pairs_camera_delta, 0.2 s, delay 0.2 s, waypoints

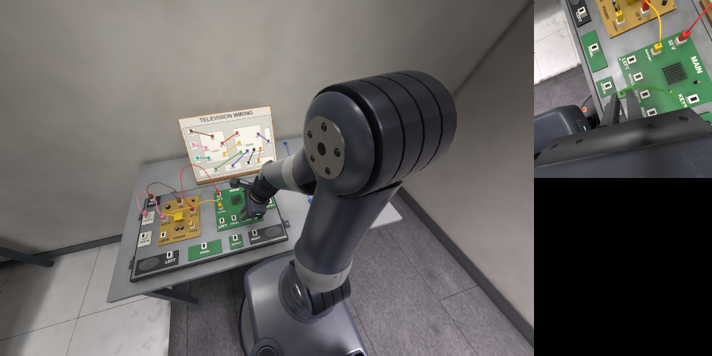R -85 132 636, -46 62 63, -17 -76 62, 15. Base. Head -15 51. Camera 722, 0 -63 -78

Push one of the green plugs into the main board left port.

position x=-87 y=+1 z=+32 rotation rx=-1.5 ry=-6.8 rz=+0.3 grip=-15 | base forward=+0 left=+0 turn_left=+0.0 | head pan=+0.1 tilt=+0.0
